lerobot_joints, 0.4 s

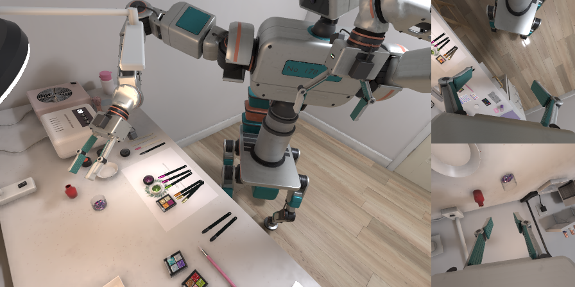R joints 70 110 -87 121 4 -30 119, 527 -675 116, 85 -25 -46, 35 92 14, 57. L joints 131 6 -81 95 -102 122 -128, 418 -32 334, 0 0 -100, 0 100 0, 144. Torso joints 189. Camera 923 -325 633, -75 3 -66, -7 99 11
{"right_j1.pos": 69.7, "right_j2.pos": 110.2, "right_j3.pos": -87.3, "right_j4.pos": 121.0, "right_j5.pos": 4.5, "right_j6.pos": -29.6, "right_j7.pos": 118.7, "right_grip.pos": 39, "left_j1.pos": 131.0, "left_j2.pos": 6.5, "left_j3.pos": -80.8, "left_j4.pos": 95.4, "left_j5.pos": -102.0, "left_j6.pos": 122.0, "left_j7.pos": -128.4, "left_grip.pos": 100, "t1.pos": 189.4}

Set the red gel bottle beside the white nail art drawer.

{"right_j1.pos": 61.5, "right_j2.pos": 105.7, "right_j3.pos": -78.8, "right_j4.pos": 122.3, "right_j5.pos": 31.2, "right_j6.pos": -54.1, "right_j7.pos": 114.7, "right_grip.pos": 39, "left_j1.pos": 131.0, "left_j2.pos": 6.5, "left_j3.pos": -80.8, "left_j4.pos": 95.4, "left_j5.pos": -102.0, "left_j6.pos": 121.9, "left_j7.pos": -128.3, "left_grip.pos": 100, "t1.pos": 189.4}
